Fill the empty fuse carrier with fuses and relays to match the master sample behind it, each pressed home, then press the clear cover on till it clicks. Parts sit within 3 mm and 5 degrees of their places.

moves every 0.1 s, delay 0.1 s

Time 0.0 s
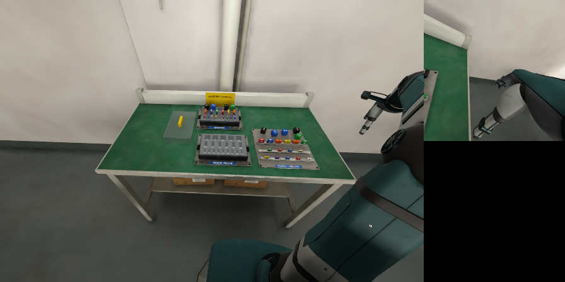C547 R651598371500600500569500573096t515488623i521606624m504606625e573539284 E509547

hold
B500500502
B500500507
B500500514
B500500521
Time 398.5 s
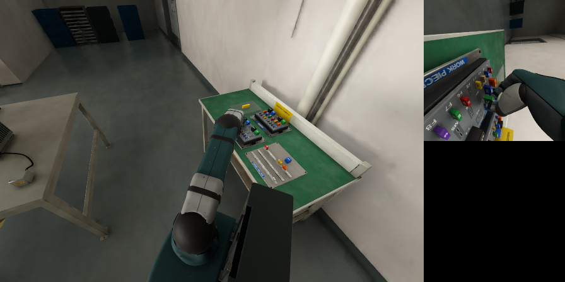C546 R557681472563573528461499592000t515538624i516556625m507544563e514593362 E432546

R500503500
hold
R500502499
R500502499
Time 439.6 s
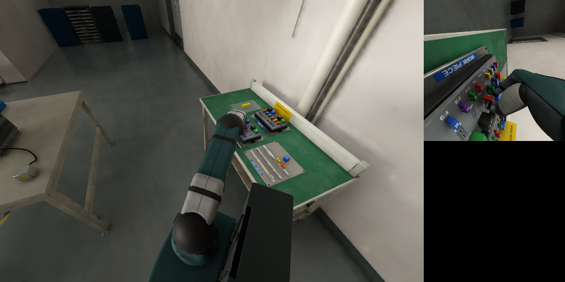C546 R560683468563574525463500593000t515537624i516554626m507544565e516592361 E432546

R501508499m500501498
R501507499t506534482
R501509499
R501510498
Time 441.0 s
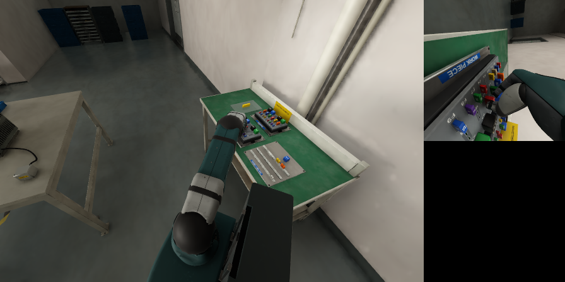C546 R560685469563573526463500593000t514538623i516555626m507545563e516593362 E432546

R500500500t500498500i500502500
Rt500496500i500504500
R501500500t500495500i499506499m500500502
Rt501494500i499506499m500499505
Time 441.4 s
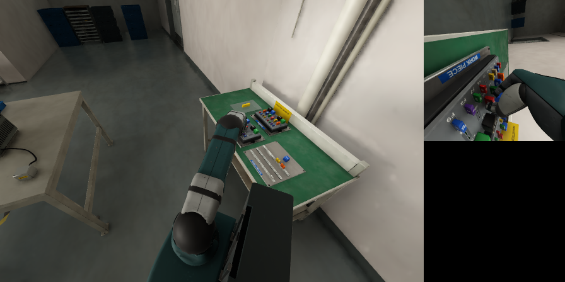C546 R560685468563574525463501593002t514535624i516558626m507545563e516593361 E432546

R500497500t501498501i499504500m500499504
R500495500i500502500m500499507
R500492501m499501504
R500489500t501498500i500502500m499501504
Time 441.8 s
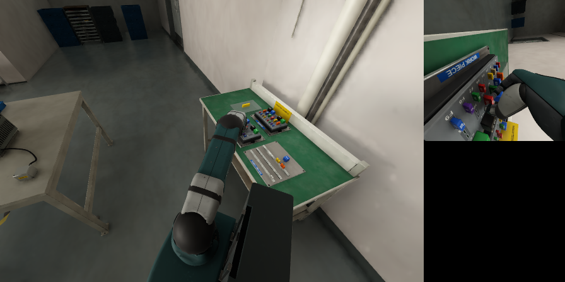C546 R560684468563574525463501593007t515531624i515563625m507543569e516592361 E432546

R498483496m500500502
R494478490t500498500m500500502
R486481477500499500500t500499500m500500502
R479489465499499501500m500500502
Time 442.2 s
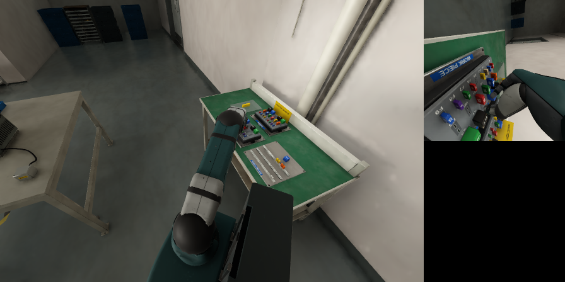C546 R558676465563574525462500593010t515530624i515565625m506544573e514581357 E432546

R479495464
R483499469499499501500
R490501482
R497501494
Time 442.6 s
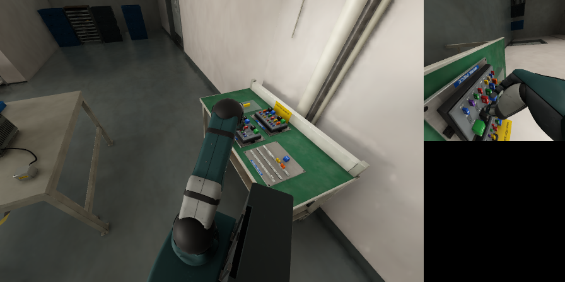C546 R549674451562575525461501592010t515530624i515565625m506544574e511570352 E432546

hold
hold
R500500500 B500500500
B503500497
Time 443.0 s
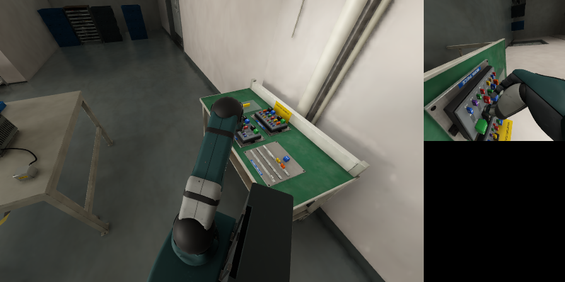C546 R549674450561575525461501592010t515530624i515565625m506544574e511570352 E432546

B508500491
B514500487
B520500484
B525500480
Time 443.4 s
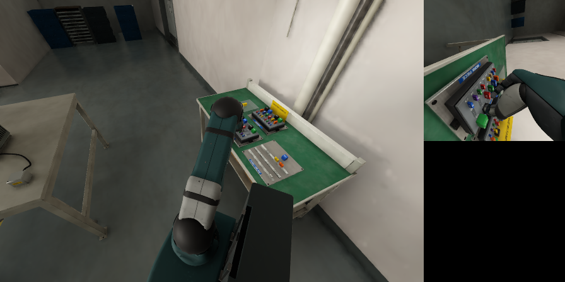C546 R549674450561575525461501592010t515530624i515565625m506544574e510570353 E432546

R500500500 B530500476
B535500471
R500500500 B540500464
R500500500500500500500 B544499457
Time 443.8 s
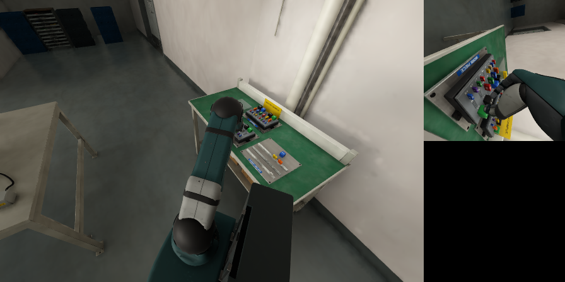C546 R549674450561575525461501592010t515530624i515565625m506544574e510570353 E432546

R501500500 B549499451
B553499446
B556499440
B559498434
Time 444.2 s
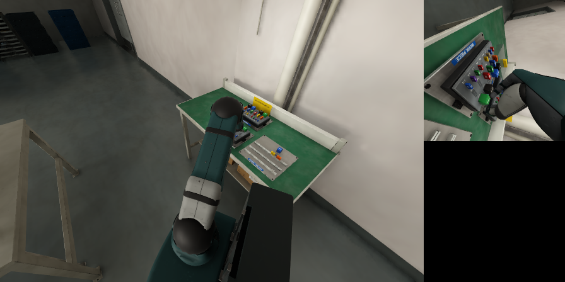C546 R550674450561575525461501592010t515530624i515565625m506544574e510570353 E432546

R501501500 B563497429
B565497426
R500500500 B567497424
B569496420
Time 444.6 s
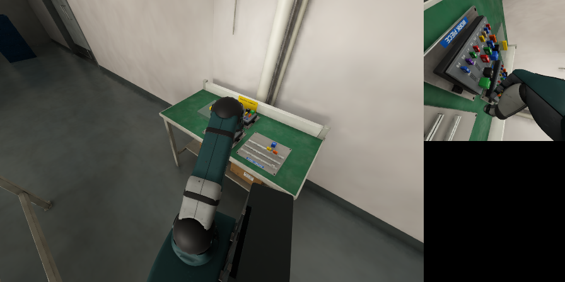C546 R550674450562575525461501592010t515530624i515565625m506544574e510570354 E432546

R501500500 B571495417
B572495417
R500501500500500500500 B572495419
B572495418
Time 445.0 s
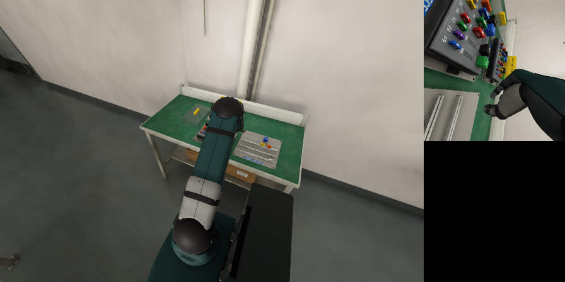C546 R550674450562575525461501592010t515530624i515565625m506544574e510570354 E432546

R501500500 B572495418
B571495420
B569495421
R500500501 B567495423
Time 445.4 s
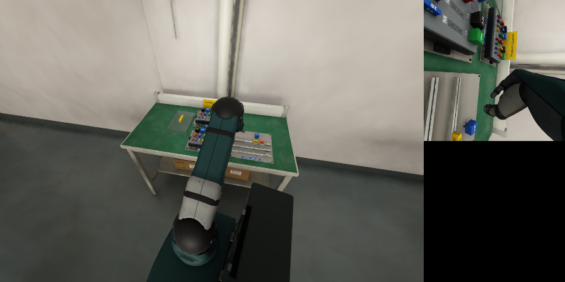C546 R550674450562575525461501592010t515530624i515565625m506544574e510570354 E432546

B565495426
B563495430
B560496434
B556496438
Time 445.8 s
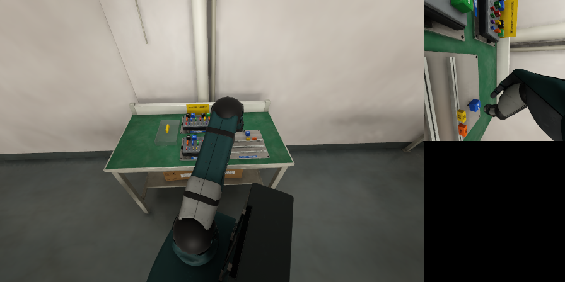C546 R550674450562575525461501592010t515530624i515565625m506544574e510570353 E432546

B552496442
B548497447
R499500500 B544497453
B540497457
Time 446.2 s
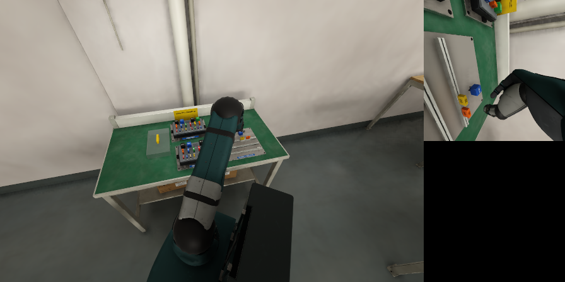C546 R550674450562575525461501592010t515530624i515565625m506544574e510570353 E432546

B534498463
B529498471
B524499476
R500500500 B518499483
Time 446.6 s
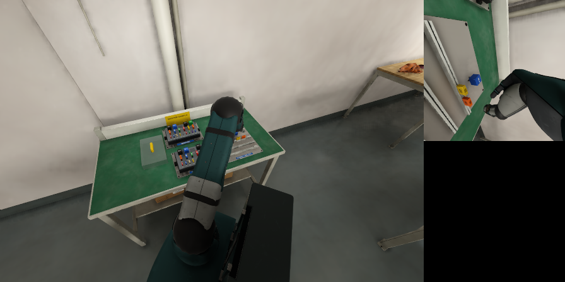C546 R550674450561575525461501592010t515530624i515565625m506544574e510570353 E432546

R499500500 B513499488
R500500500 B507499493
hold
hold
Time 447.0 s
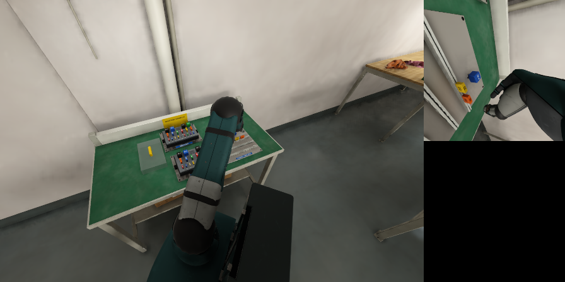C546 R549674450561575525461501592010t515530624i515565625m506544574e511570352 E432546

hold
hold
hold
hold
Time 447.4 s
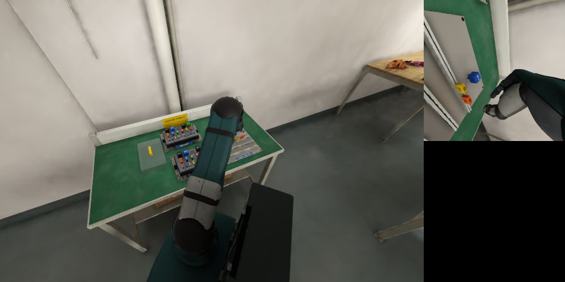C546 R549674450561575525461501592010t515530624i515565625m506544574e511570352 E432546

hold
hold
R495510498500500500500
R491519495500499500500
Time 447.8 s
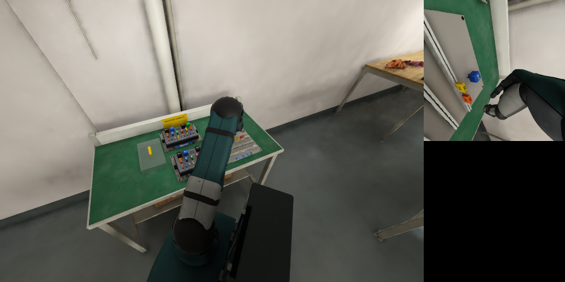C546 R549674450561575525461501592010t515530624i515565625m506544574e511570353 E432546

R488524494500499500500
R488525494501499501500
R490520495
R493513497
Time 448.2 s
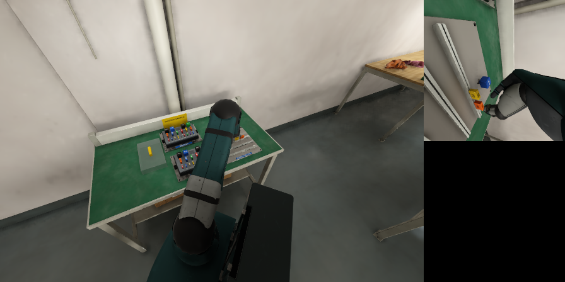C546 R544685448560575527460500592010t515530624i515565625m506544574e510575356 E432546

R496507498
hold
hold
hold
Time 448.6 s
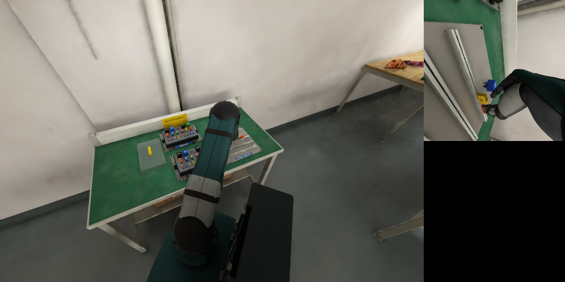C546 R543687447560575527459500591010t515530624i515565625m506544574e510576356 E432546

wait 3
R499505501
R498509501499500500500
R499510501
R500508500
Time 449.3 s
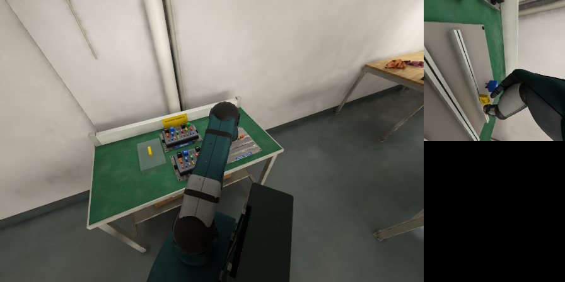C546 R542690447560576526459500591010t515530624i515565625m506544574e510578357 E432546

R500505500
hold
hold
Rt500505500i500495500
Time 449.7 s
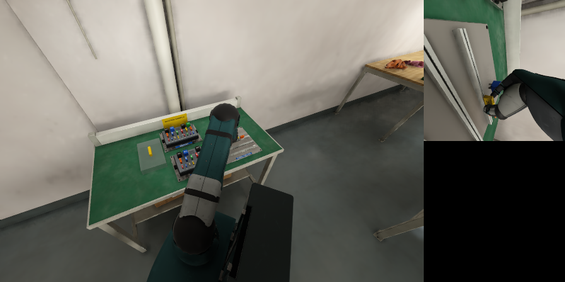C546 R542692448560576526459500591010t515530624i515565625m506544574e510579358 E432546

R500500500500500500500
Rt500505500i500495500
Rt500505500i501494500
Rt500504500i501495500
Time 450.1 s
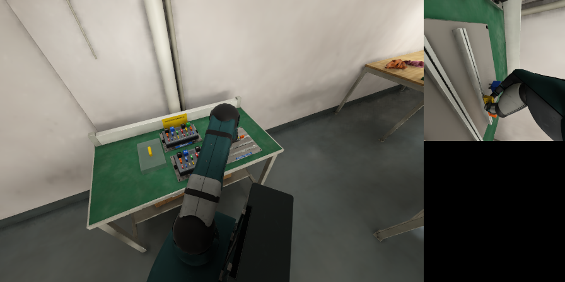C546 R542692448560576526459500591002t515535624i516559626m506544574e510579358 E432546

Rt500504500i501494500
Rt500502499i500497499
Rt501506498i501494498m500500498
Rt501510496i502491496m500500497
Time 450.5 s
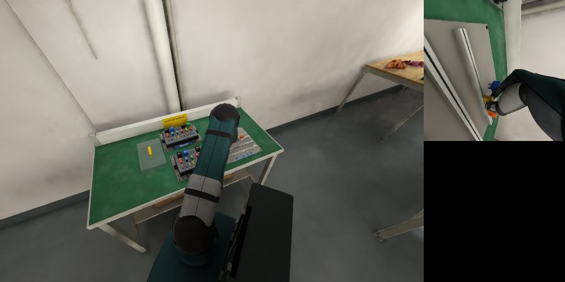C546 R542692448560576526459500591000t515536625i516557626m506544574e510579358 E432546

hold
Ri501490497m500500497
Rm500500497
Rm500500497
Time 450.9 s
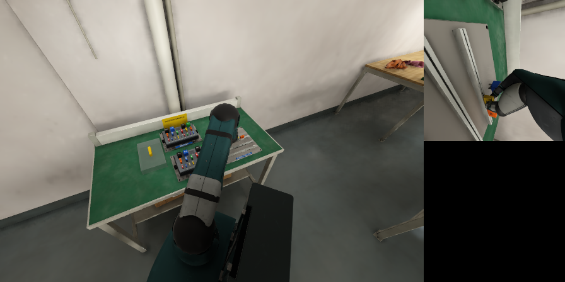C546 R542692448560576526459500591000t515537624i516556626m506544570e510579358 E432546

Rt501509498m500500497
hold
R500498499m500500497
R500491499
